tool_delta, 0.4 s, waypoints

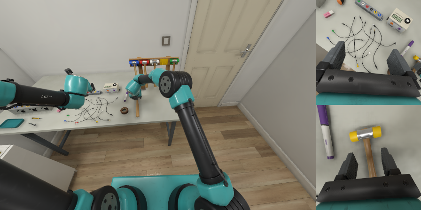R -183 624 667, -6 88 47, 99 -1 13, 54. L -458 420 508, -45 66 60, 83 7 55, 94. Camera 680, 0 74 67, 100 0 0

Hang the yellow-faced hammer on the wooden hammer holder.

R490499517501496498480 L500500500
